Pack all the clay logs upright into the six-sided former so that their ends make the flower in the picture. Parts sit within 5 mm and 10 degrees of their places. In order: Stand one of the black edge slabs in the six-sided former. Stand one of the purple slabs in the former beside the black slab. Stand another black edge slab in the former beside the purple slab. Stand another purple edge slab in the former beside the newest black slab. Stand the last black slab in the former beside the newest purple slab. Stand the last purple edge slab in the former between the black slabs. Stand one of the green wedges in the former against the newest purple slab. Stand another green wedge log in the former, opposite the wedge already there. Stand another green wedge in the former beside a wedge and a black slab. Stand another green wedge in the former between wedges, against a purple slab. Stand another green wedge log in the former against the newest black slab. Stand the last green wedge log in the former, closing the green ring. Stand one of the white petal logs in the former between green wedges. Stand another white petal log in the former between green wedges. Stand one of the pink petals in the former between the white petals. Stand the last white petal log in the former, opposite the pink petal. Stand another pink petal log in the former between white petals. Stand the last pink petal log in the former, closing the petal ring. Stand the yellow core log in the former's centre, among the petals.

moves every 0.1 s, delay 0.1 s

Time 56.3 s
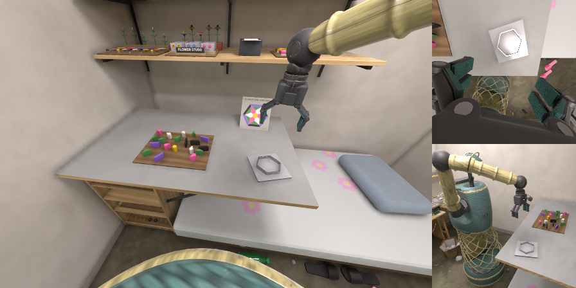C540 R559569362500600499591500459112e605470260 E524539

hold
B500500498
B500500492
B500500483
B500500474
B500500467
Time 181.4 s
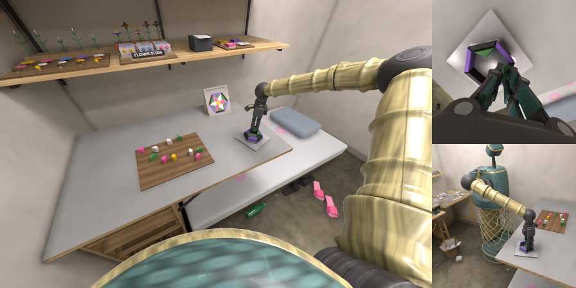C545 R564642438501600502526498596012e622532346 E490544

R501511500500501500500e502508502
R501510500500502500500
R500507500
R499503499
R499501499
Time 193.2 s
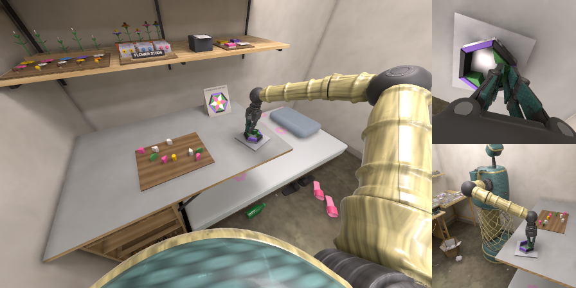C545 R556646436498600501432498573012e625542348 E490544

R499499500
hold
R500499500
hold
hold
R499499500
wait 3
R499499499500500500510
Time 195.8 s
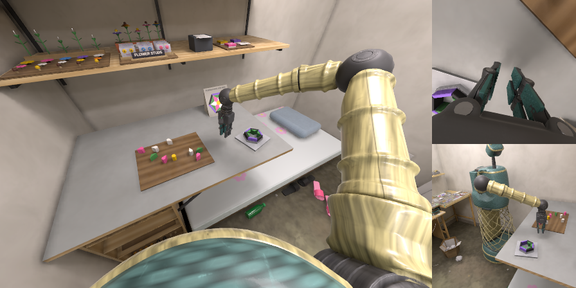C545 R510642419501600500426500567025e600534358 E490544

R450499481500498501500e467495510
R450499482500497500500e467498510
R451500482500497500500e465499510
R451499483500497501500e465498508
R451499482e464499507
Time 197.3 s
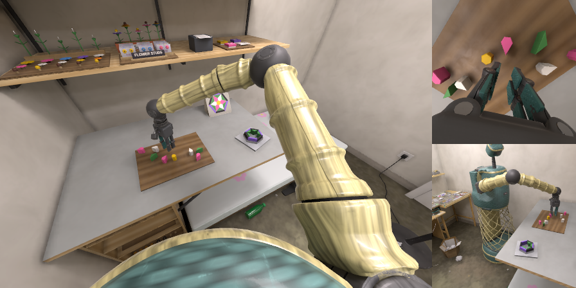C545 R432642391501600500417501556025e540534366 E490544

R456501484e462507495
R463502486500498500500e468507495
R474505490e478506496
R485507495e487506498
R494505498
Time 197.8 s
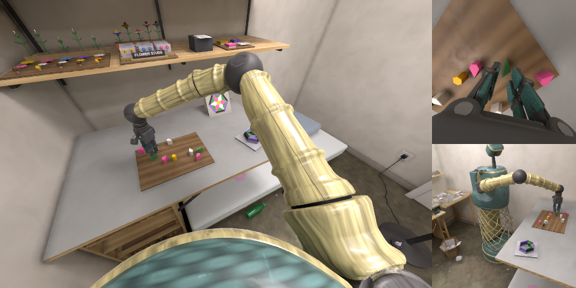C545 R413643385501600500415501553025e520539364 E490544

R498503499
hold
hold
hold
R501500501
hold
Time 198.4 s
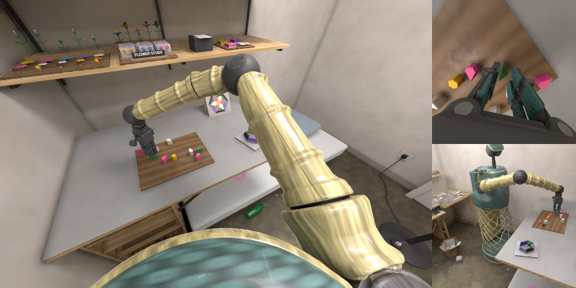C545 R412644384501600500415501553025e520539364 E490544

R501500500
R501500500
R501500500
hold
hold
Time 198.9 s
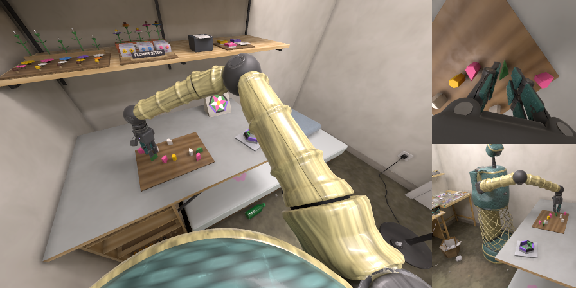C545 R412644385500600500415501553025e520539364 E490544

R500504499
R500509499
R500511500
R499510500
R500506500
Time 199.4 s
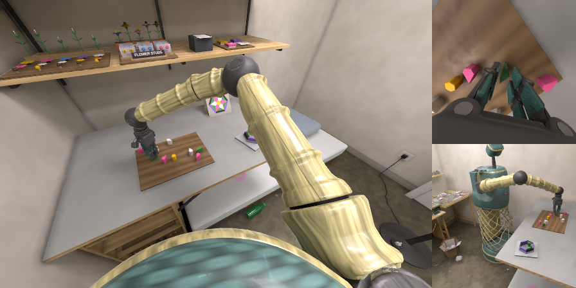C545 R413648384501600500415501553025e519540364 E490544

R500502500
R499500500
R499500499501500501484
hold
R501499500500500500500
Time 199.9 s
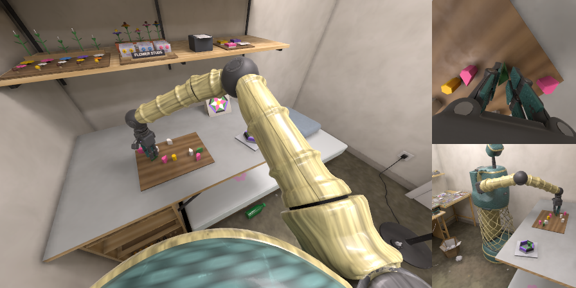C545 R412649384500600500415500553013e519541364 E490544

hold
hold
R500500500500500500496
hold
hold
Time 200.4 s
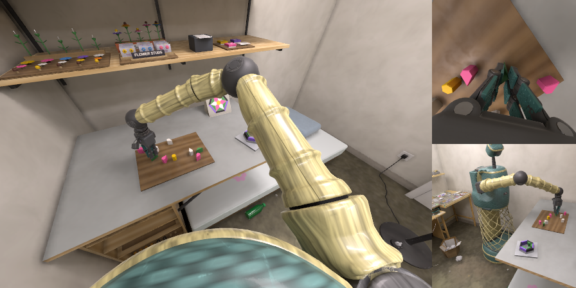C545 R412649384500600500415500553012e519541364 E490544

hold
hold
R500500499
R499500499
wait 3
R500489500e503497500
R500479500e505491499
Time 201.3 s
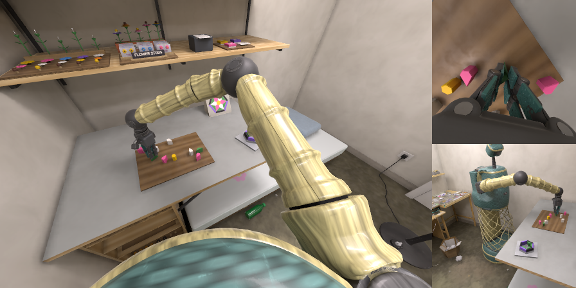C545 R412649384500600500415500553012e519541364 E490544

R500472499e505486497
R499473499e504487497
R499482500
hold
R501501500
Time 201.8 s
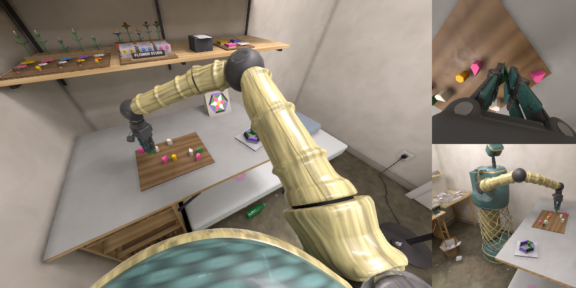C545 R412637384500600500415500553012e521535363 E490544

hold
hold
hold
R515499504
R531499508500501500500
R544498511500503500500e539491505
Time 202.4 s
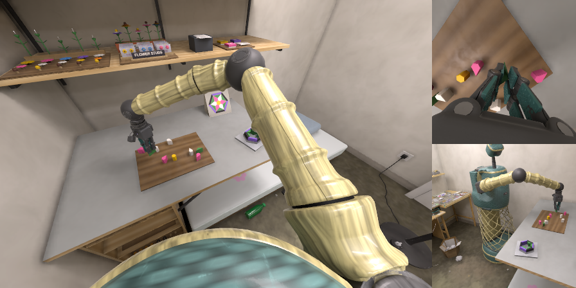C545 R415638385500600500415500553012e524535363 E490544

R549498512e544493505
R551499513499503500500e546493504
R552499513499503499500e545493502
R553498513500503499500e545494500
R552498513500503499500e545495498
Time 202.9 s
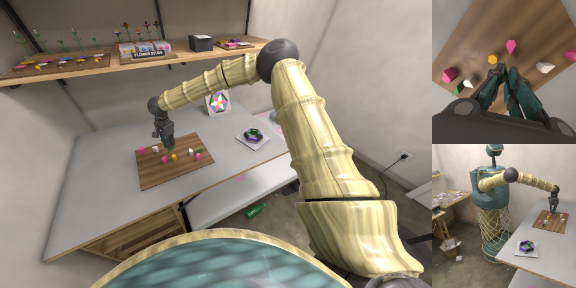C545 R444637392500600500418500558012e552530365 E490544

R552499513500503500500e545496497
R553499514500503500500e544497496
R552498513500502499500e543497494
R552499513499502499500e542499493
R552499513499503499500e543499491
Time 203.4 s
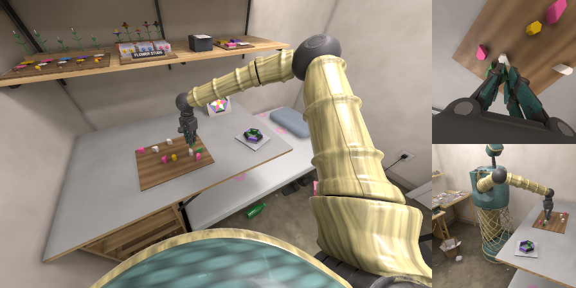C545 R472636399500600500421499562012e577528363 E490544

R553499513500503499500e543500490
R552498513500503499500e541499488
R552498513500503500500e541501487
R552499513500503500500e540503486
R551499513500502499500e537504486
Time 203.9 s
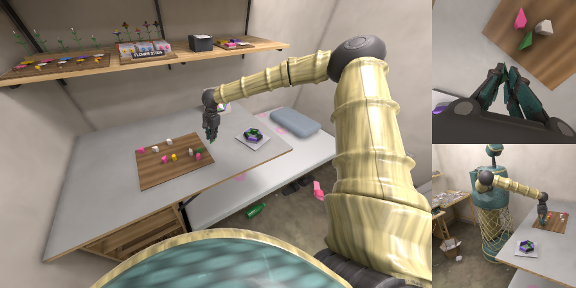C545 R498636406500600500425500566012e596528358 E490544

R550498513500502499500e536504485
R552498513500503499500e536504484
R552499513500503499500e535505483
R552499513500503500500e533506483
R552499513500503500500e532506482
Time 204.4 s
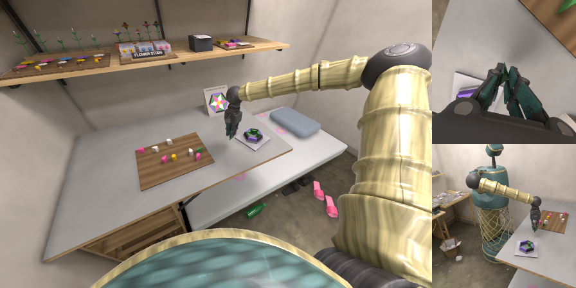C545 R529635413500600500428500570012e620532347 E490544

R552498513500503499500e530507482
R552499513500503499500e527507483
R551499513500503499500e526507483
R546499512e522507485
R539502509500502499500e518508488
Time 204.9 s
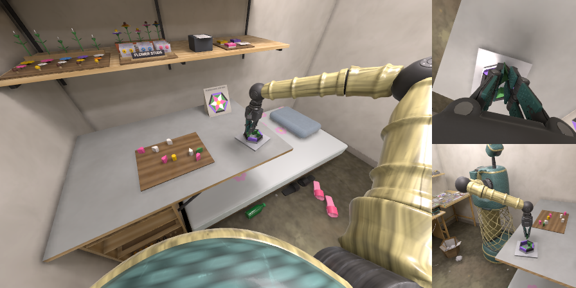C545 R557635420499600500432500573012e635536338 E490544

R526506506
R513509503
R504507501
R500503500
hold
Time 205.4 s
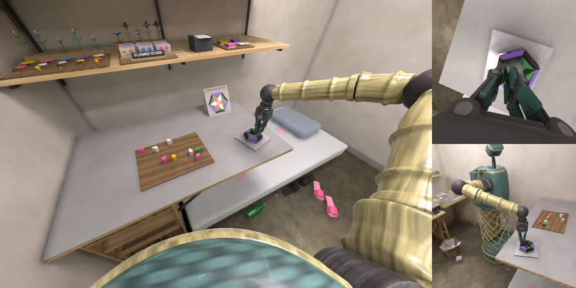C545 R567638423500600500433500574012e638538336 E490544

R499500500
hold
hold
hold
R499501499
R499504499
